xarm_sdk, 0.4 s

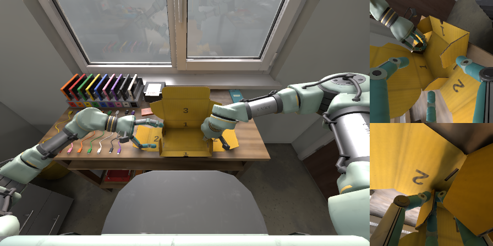R 482 -106 21, 40 6 -91, -1 100 6, 0, tips 0 -9 146, 5 4 146, -4 4 144. L 443 123 86, 11 -90 -43, -81 17 -56, 96, tips 0 59 147, 47 -27 147, -47 -27 147. Base. Head 0 49. Camera 102 1 536, 65 0 -76, 0 -100 0
right.set_servo_cartesian([481.8, -106.3, 20.5, 176.4, 23.7, 179.3])
right.set_gripper_position(0)
right.move_thumb(0.0, -8.5, 145.6)
right.move_index(5.3, 4.1, 145.8)
right.move_middle(-4.2, 4.3, 144.2)
left.set_servo_cartesian([442.7, 123.0, 85.8, -127.3, -44.9, -144.6])
left.set_gripper_position(574)
left.move_thumb(0.0, 59.2, 146.6)
left.move_index(46.9, -27.4, 146.8)
left.move_middle(-47.1, -27.3, 146.9)
base.move(0.0, 0.0, 0.0)
head.move(0.0, 48.9)

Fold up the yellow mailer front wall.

right.set_servo_cartesian([482.8, -108.0, 15.4, 176.7, 23.0, 179.3])
right.set_gripper_position(154)
right.move_thumb(-1.0, 15.5, 129.8)
right.move_index(-21.7, -12.6, 121.7)
right.move_middle(19.5, -11.5, 123.3)
left.set_servo_cartesian([445.9, 119.1, 89.1, -107.4, -53.3, -164.0])
left.set_gripper_position(698)
left.move_thumb(0.0, 67.2, 146.7)
left.move_index(54.5, -32.0, 147.0)
left.move_middle(-54.2, -31.8, 147.0)
base.move(0.0, 0.1, 0.0)
